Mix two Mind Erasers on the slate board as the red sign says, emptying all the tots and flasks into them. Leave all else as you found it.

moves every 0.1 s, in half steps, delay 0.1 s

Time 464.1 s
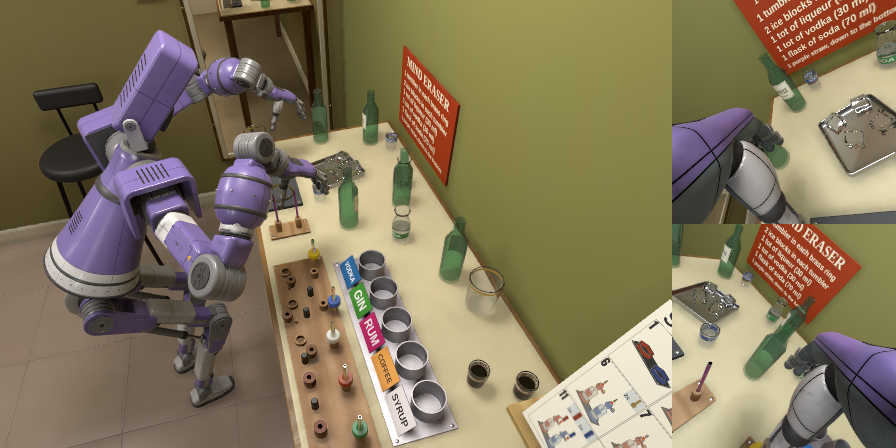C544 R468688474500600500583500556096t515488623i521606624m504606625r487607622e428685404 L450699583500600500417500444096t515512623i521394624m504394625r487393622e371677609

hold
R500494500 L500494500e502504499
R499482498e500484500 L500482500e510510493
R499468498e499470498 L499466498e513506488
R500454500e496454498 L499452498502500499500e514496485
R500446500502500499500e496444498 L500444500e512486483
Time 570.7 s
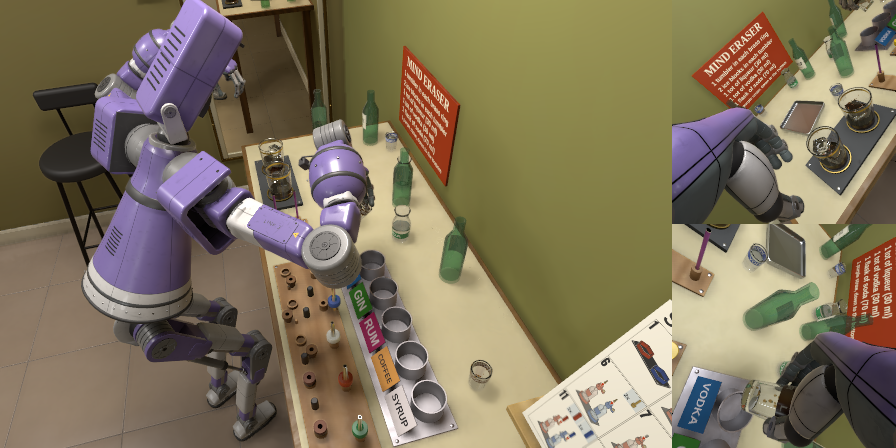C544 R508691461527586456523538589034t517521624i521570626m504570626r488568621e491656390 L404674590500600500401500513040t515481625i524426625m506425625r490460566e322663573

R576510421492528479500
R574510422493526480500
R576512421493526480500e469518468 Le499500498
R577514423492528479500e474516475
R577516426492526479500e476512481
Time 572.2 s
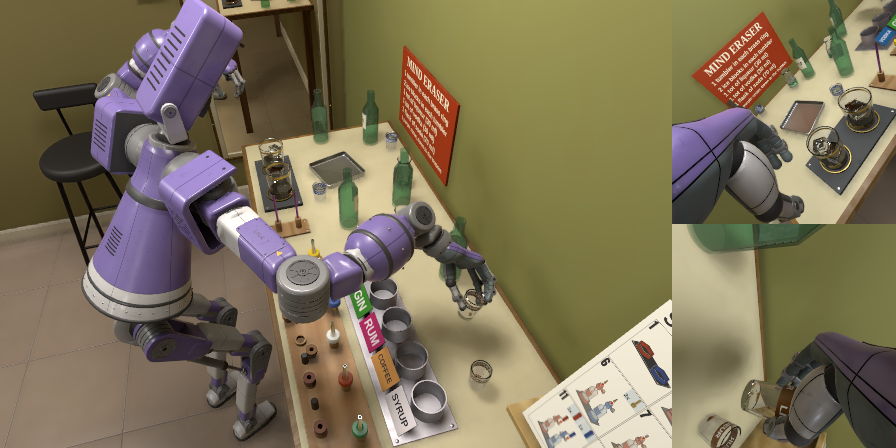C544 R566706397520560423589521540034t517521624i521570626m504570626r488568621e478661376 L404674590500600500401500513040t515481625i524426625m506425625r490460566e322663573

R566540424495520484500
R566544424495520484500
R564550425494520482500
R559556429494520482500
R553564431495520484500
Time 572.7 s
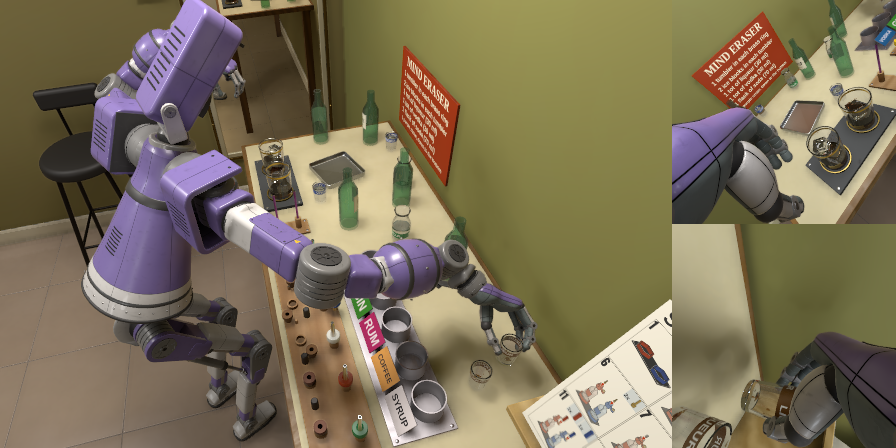C544 R582717375513553416597509521034t517521624i521570626m504570626r488568621e486661384 L404674590500600500401500513040t515481625i524426625m506425625r490460566e322663573

R539566446496518485500e551526572
R528564464498514487500e542528573
R515548484498508491500e528528554
R506534498t501526493i499484496m500491497r500497499
R502520503t500509498i500495499m500497499r500499500
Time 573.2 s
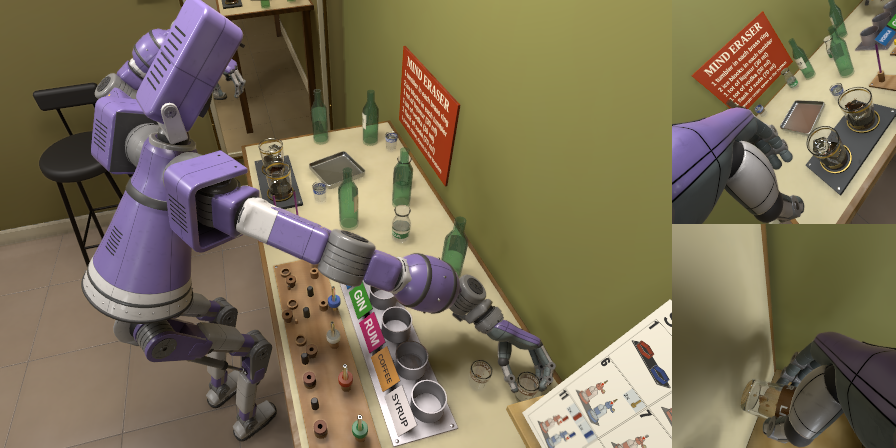C544 R589731364506550413600500507034t516521624i521570626m504570626r488569621e497668400 L404674590500600500401500513040t515481625i524426625m506425625r490460566e322663573

R502516506t502500500i500501500m501500500r500499500
Rt503499500i500502500m500501500r501500500
Rt503499500i500502500m500502500r501501499
Rt502499500i500503500m500503500r500502499
Rt500496500i500506500m500506500r500507500
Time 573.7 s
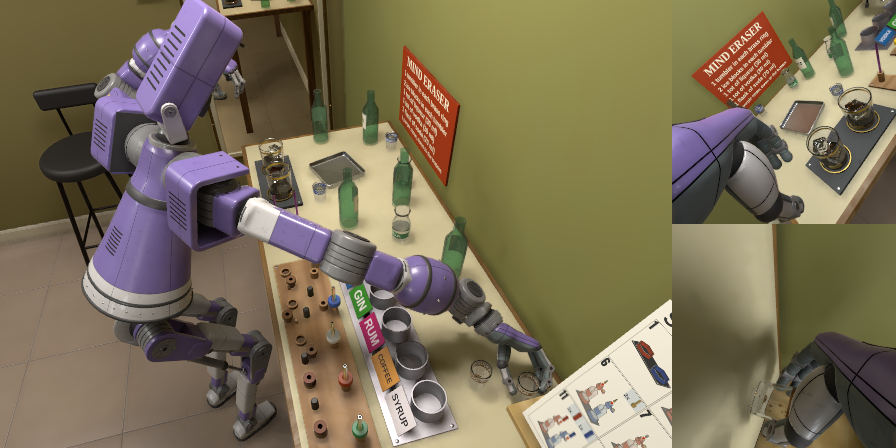C544 R590733364507550414600500508039t517518624i521572626m504572626r488570621e497670402 L404674590500600500401500513040t515481625i524426625m506425625r490460566e321663573

Rt499491500i500510500m500510500r500512500
Rt498489500i500512499m500512499r500514500
Rt499493500
Rt499497500
Ri500501500
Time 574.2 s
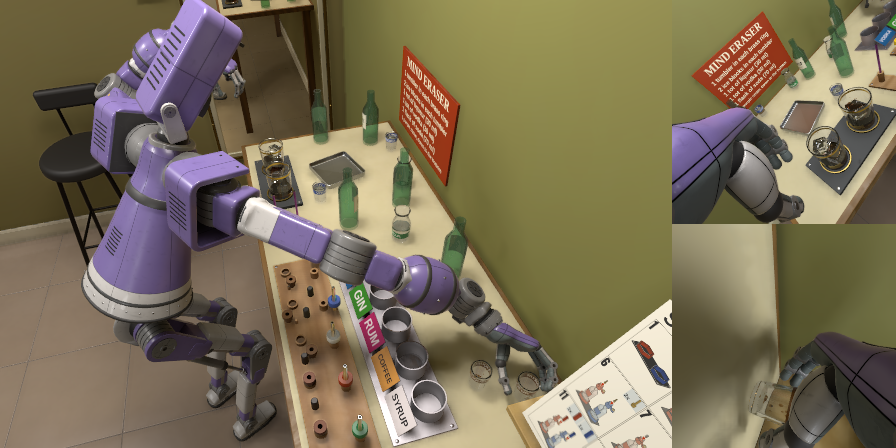C544 R590733364507550414600500508063t516507624i521586625m504586625r487586621e498670403 L404674590500600500401500513040t515481625i524426625m506425625r490460566e321663573

L502500499t500502500i500498500m500498500
R500492500 L508504494500502500500t500508500i500492500m500492500
R500478500 L518508487498506501500t500512500i500489500m500489500
R499456498500498500500 L534520475497510502500t500509500
R499438498500492500500 L550530463496514501500
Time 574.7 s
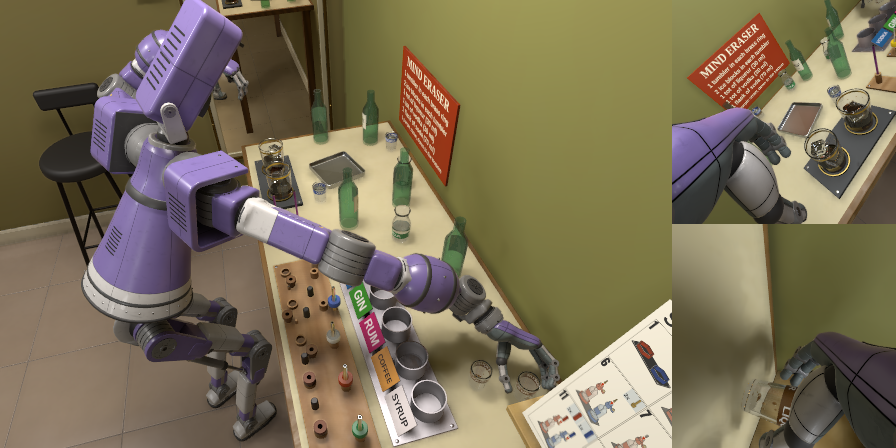C544 R589730364507550414600500508064t515507624i521587625m504586625r487587621e497669401 L406675588500600499401500516059t515490625i524416625m507416625r490460566e323664574

R499416498500484500500 L566542451494518502500
R496402498500478500500 L575548447494520502500
R496398498500472500500 L579550446494518502500
R495398496500468500500 L584552445494516502500
R496412498500470500500e451504454 L584546445497514502500
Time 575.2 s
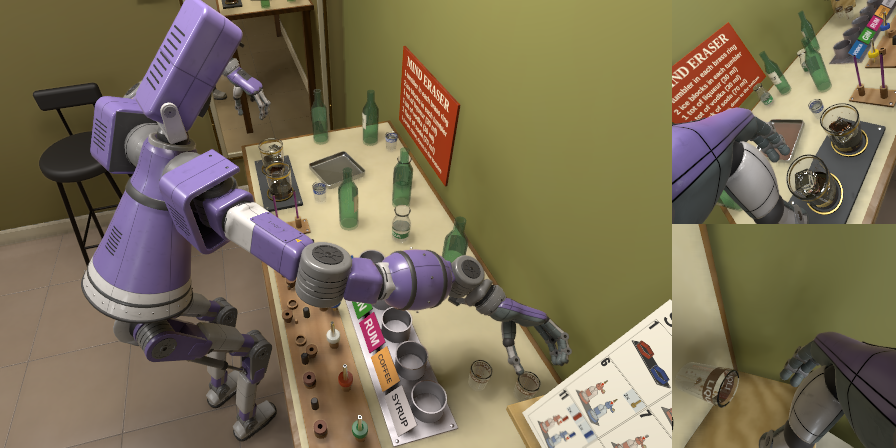C544 R589707364523550417596500526064t515507624i521587625m504586625r487587621e486661385 L425687575497600494405499531063t515492625i524414625m507414625r490460566e338672579

R498424497499476498500e465508466 L587544446497514502500
R500446500499484498500 L589540446496514501500
R500468500500492500500 L591536445496514501500
R500488500500496500500 L587534443496514501500
R500496500 L585534440496514501500
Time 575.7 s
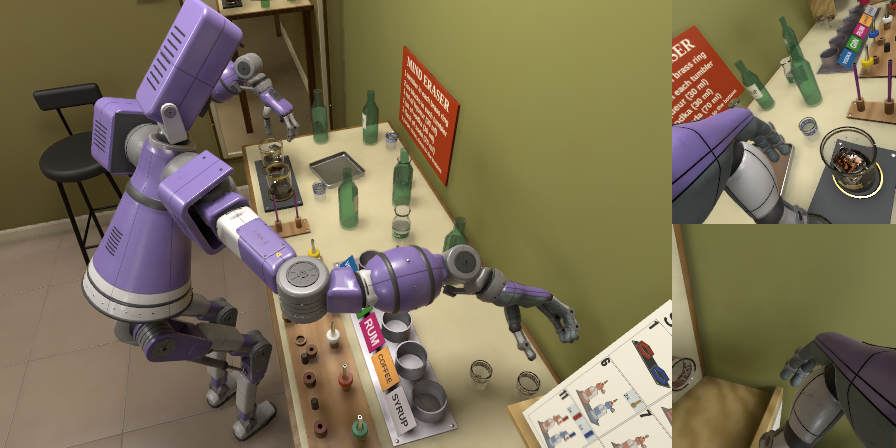C544 R589692364536550421591499541064t515507624i521587625m504586625r487587621e478662377 L448698560493599491410498544063t515492625i524414625m507414625r490460566e362681581

L581538438496516501500
L581542435494520502500e586516476
L578546434494522502500
L574548435494524502500
L561546442494522502500
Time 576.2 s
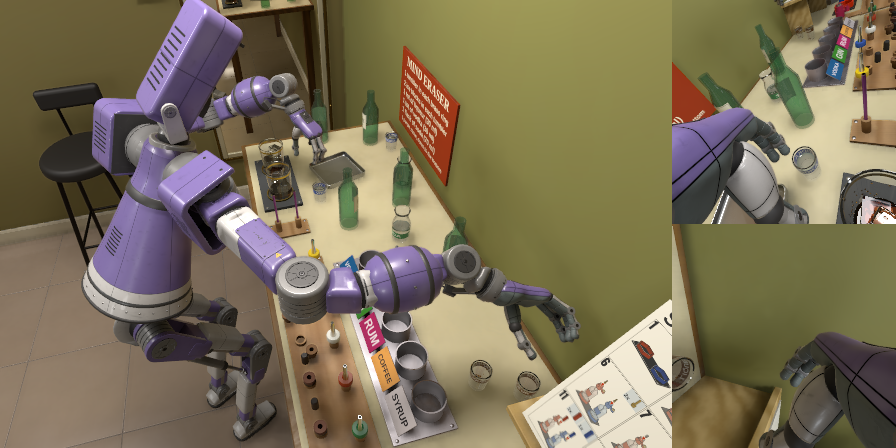C544 R589692364536550421591499542064t515507624i521587625m504586625r487587621e477662376 L468708543489599488419498559063t515492625i524414625m507414625r490460566e385686575

L550542450494520502500
L532530466496514501500
R500500500 L520520480497508500500
L508510491
hold
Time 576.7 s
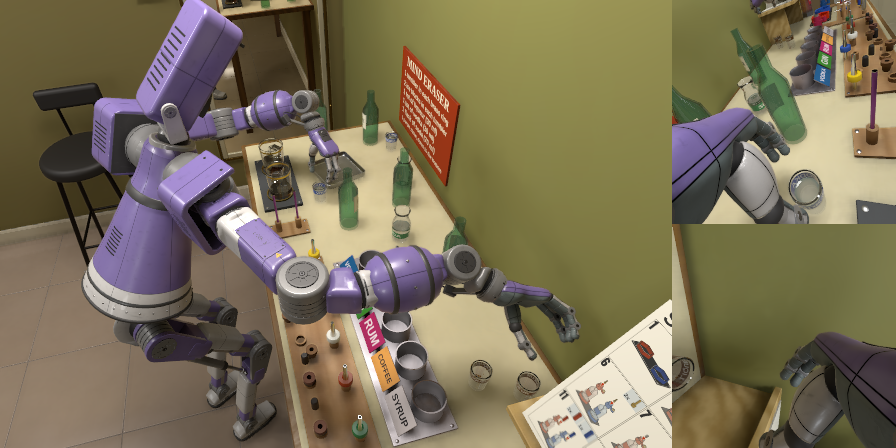C544 R589692364536550421591499542064t515507624i521587625m504586625r487587621e478662376 L478717533486598485428500569063t515492625i524414625m507414625r490460566e399689566

L500500500500500500500
hold
hold
L497508500
L496518498t500497500i500503500m500503500
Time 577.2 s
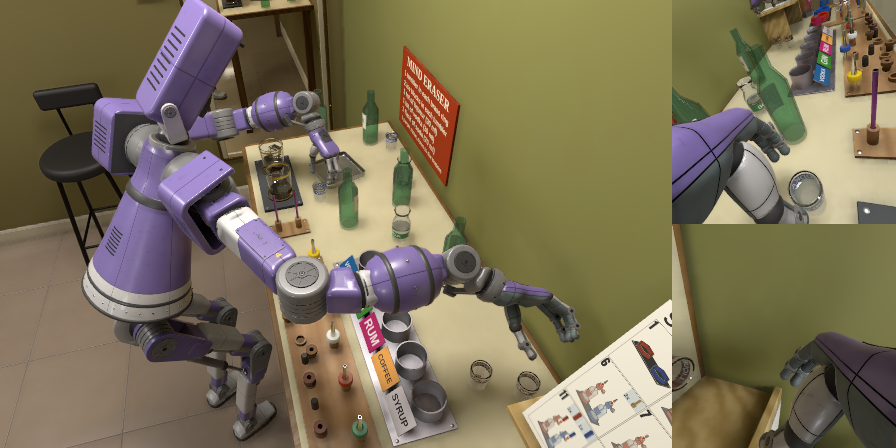C544 R589692364536550421591499542064t515507624i521587625m504586625r487587621e478662376 L478717533486598485428500569063t515492625i524414625m507414625r490460566e400689566

L495536496t500495500i500505500m500505500
L492548493i500505500m500505500
L492548493t500496500i500505500m500505500
L494540495t500496500i500505500m500505500
L496526495i500505500m500505500
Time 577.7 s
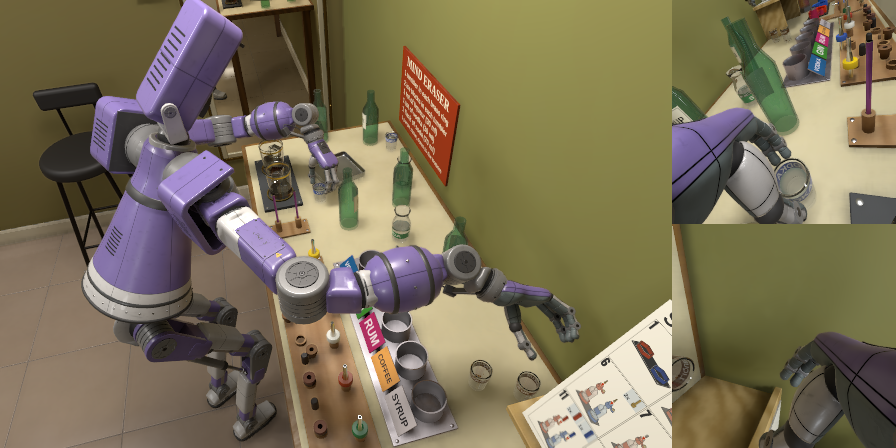C544 R589692364536550421591499542064t515507624i521587625m504586625r487587621e478662376 L477727532486598485428500569051t515487625i524421625m506421625r490460566e397694565

L498518497t500496500i500505500m500505500
L499508498t500496500i500505500m500505500
Lt500496500i500505500m500505500
Lt500495500i500505500m500505500
Lt500495500i500502500m500505500
